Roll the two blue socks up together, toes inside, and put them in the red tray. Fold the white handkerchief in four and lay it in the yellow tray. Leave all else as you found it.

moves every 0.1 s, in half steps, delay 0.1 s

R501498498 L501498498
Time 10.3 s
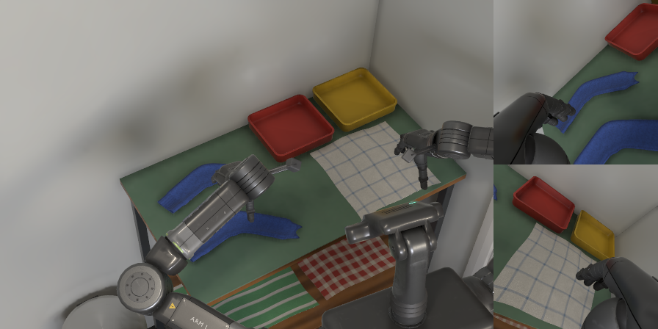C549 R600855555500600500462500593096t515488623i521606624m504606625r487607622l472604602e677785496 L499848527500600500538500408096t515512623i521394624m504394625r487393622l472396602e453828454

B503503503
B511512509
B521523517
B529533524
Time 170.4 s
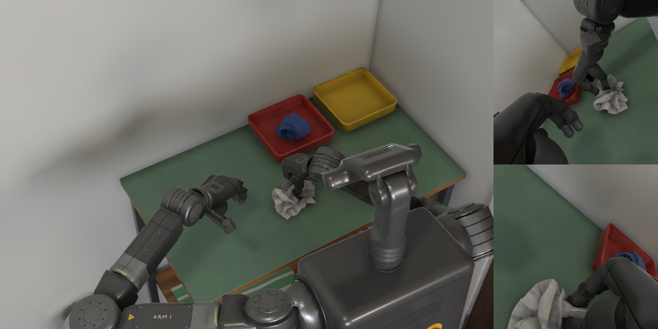C549 R531888565499600502449498586001t515534626i524549625m509551627r490544556l478542551e612878533 L493863530515597521446526420044t515483624i524424625m506424625r490460566l479461560e434828434

R495512509
R498504506
hold
hold
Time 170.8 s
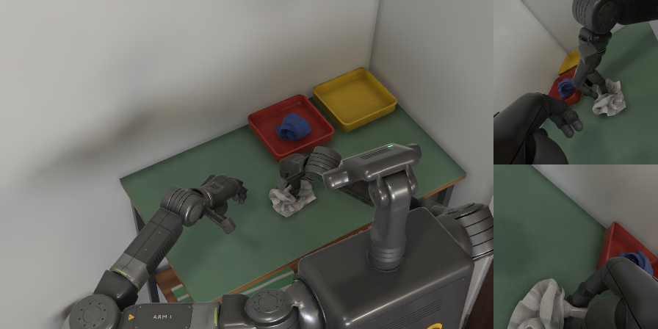C549 R530890567499600502449498586001t515534626i524549625m509551627r490544556l478542551e612878532 L493863530515597521446526420044t515483624i524424625m506424625r490460566l479461560e434828434

hold
Rt502521493i498493497m497492495r500499501l500499501
Rt501506497i501506501m498505498r500498503l501498502
Rt500488499i501519502m499519500r500499505l500499505
Rt500482499i500527500m500525499r500498505l501499505
Rt500480499i499520498m499521499r500499504l500499503
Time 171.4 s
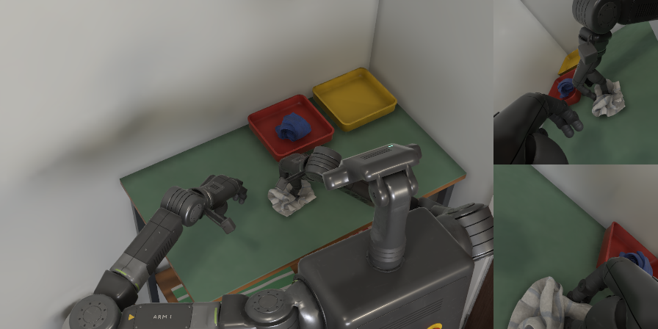C549 R530890567499600502449498586016t515530625i525559627m507563626r490542560l478540554e612878532 L493863530515597521446526420044t515483624i524424625m506424625r490460566l479461560e434828434

Rt500490500i499513498m499510499l500500502
Rt500497500r500500502l500500502
Rr500500502
Rr500500502
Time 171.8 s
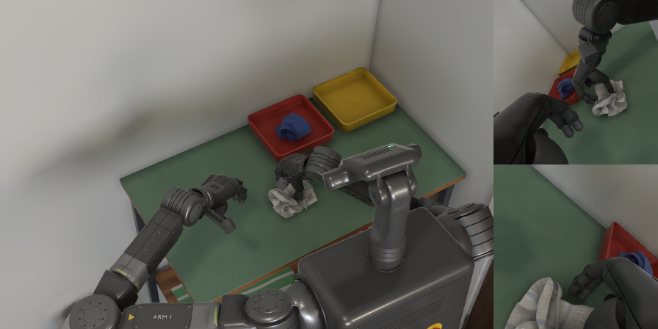C549 R530890567499600502449498586046t515516624i524577625m506578625r490541564l478540558e612878532 L493863530515597521446526420044t515483624i524424625m506424625r490460566l479461560e434828434

Rr500500502l500500501
hold
hold
Rl501499501
hold
hold
hold
R502496499
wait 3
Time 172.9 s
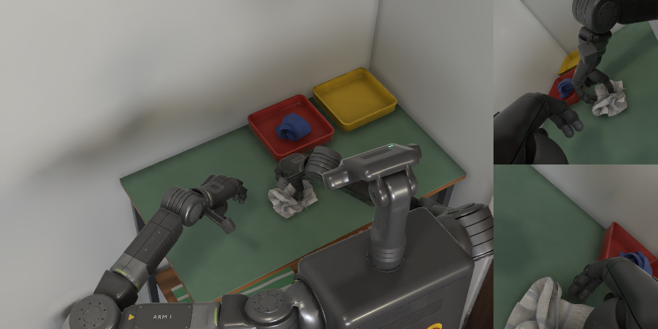C549 R530890567499600502449498586046t515516624i524577625m506578625r490541566l479539560e612878533 L493863530515597521446526420044t515483624i524424625m506424625r490460566l479461560e434828434

R502496499
R502494499
R502484499
R502470499
R508458500e497482520
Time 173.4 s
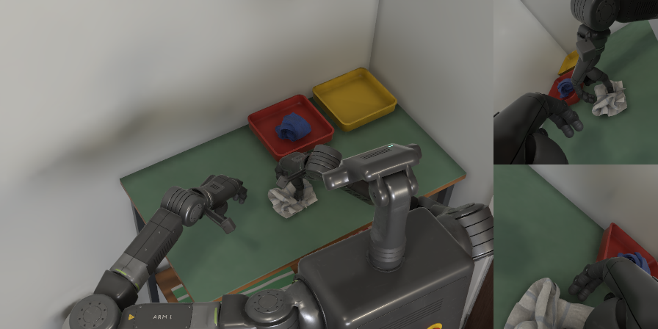C549 R530888567499600502449498586046t515516624i524577625m506578625r490541566l479539560e611878533 L493863530515597521446526420044t515483624i524424625m506424625r490460566l479461560e434828434

R521450500
R542448499
R562452501502500501500
R574460502503500503500
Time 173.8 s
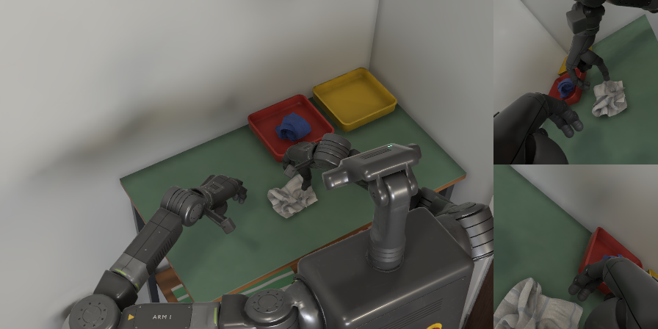C549 R536878567499600502449498586046t515516624i524577625m506578625r490541566l479539560e612874537 L493863530515597521446526420044t515483624i524424625m506424625r490460566l479461560e434828434

R579464501
R568470500502500501500
R548478499
R527488499
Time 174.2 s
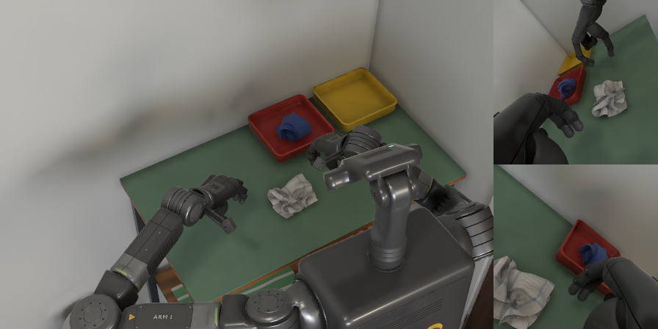C549 R551871568497600504449495586046t515516624i524577625m506578625r490541566l479539560e624873537 L493863530515597521446526420044t515483624i524424625m506424625r490460566l479461560e434828434

R512494501500500500500
R502498499
hold
hold
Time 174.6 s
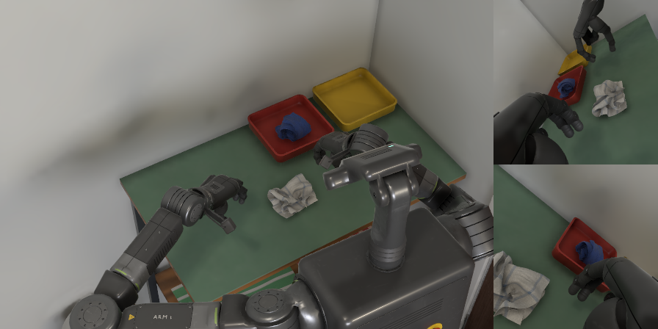C549 R553870568497600504449495586046t515516624i524577625m506578625r490541566l479539560e627873537 L493863530515597521446526420044t515483624i524424625m506424625r490460566l479461560e434828434

R502496507502500501500 L515500506499506502500t500495500i500504500m500505500
R504494516504500501500 L529506516499510504500
R508492529505500504500 L550514528496518505500t500495500i500504500m500505500
R512492539505500504500 L567518537494524507500t500496500i500504500m500503500e517510588
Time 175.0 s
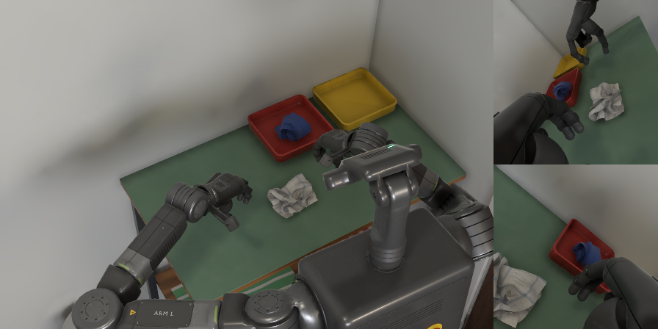C549 R553869570497600506449493586046t515516624i524577625m506578625r490541566l479539560e627872537 L497864532514597520441524423036t515479625i524428625m506428625r490460566l479461560e434829438

R512490547507500504500 L581522545492528508500t500495499i500501500e527506605
R511488549509500507500 L584524548493530511500t500499500
R513486549509500507500 L588524549493532511500t500496499i500501500m500502499
R514490547507500504500 L587526547493532511500t501490498i500505500m500505499r500499498l500500498
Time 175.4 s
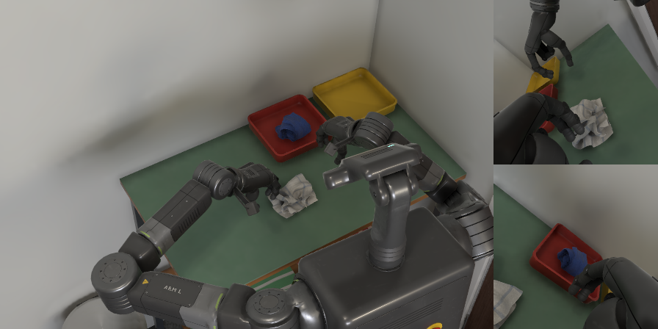C549 R555867581493599511450487585046t515516624i524577625m506578625r490541566l479539560e631871538 L514869542511599511424516436030t515475624i524429625m506430625r490460566l479461560e440831459

R511488549509500505500 L587526547493530509500t499500500i500499500m500499500r500499500l500499500
R511488544509500505500 L581528545493528509500t500504501i500500501m500498501l500500501
R507490535 L569534536494522507500r500500501l500500501
R506492524503500503500 L557540528496516507500
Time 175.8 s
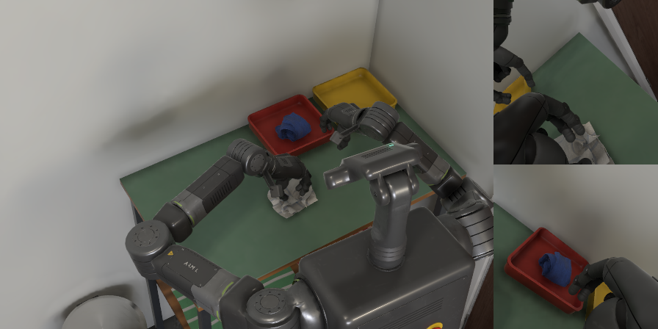C549 R557865591491598516450481585046t515516624i524577625m506578625r490541566l479539560e633869539 L532876552506600503411507454028t515474624i524430626m506431625r490459566l479461560e454834481

L537544516498508506500t500501500e539512532
R500498500502500501500 L521544506e522512517
L508538500e511516505
L502530499500500500500e508518500
